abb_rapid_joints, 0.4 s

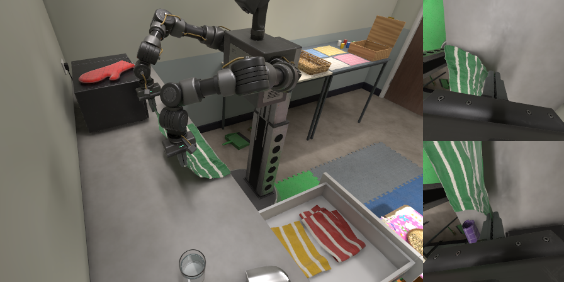R joints 113 5 -120 79 -67 33 74, 568 -80 1082, -9 3 -100, 100 0 -9, 2. L joints 118 32 -132 84 -69 31 47, 570 345 1082, -10 -4 -99, 100 -1 -10, 2. Torso joints 807. Camera 772 1011 1739, -34 -70 -63, -90 43 0
T_ROB_R: MoveAbsJ [112.8,4.7,-119.6,79.0,-66.5,33.0,74.3], vmax, fine, tool0;
T_ROB_R: g_MoveTo 1.9;
T_ROB_L: MoveAbsJ [117.9,32.0,-131.8,83.7,-68.9,31.5,47.1], vmax, fine, tool0;
T_ROB_L: g_MoveTo 1.8;
Set_torso [806.7];

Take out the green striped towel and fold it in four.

T_ROB_R: MoveAbsJ [109.3,-1.0,-125.9,62.7,-64.6,36.1,65.5], vmax, fine, tool0;
T_ROB_R: g_MoveTo 0.0;
T_ROB_L: MoveAbsJ [111.7,26.6,-131.2,68.4,-68.0,31.8,40.2], vmax, fine, tool0;
T_ROB_L: g_MoveTo 0.0;
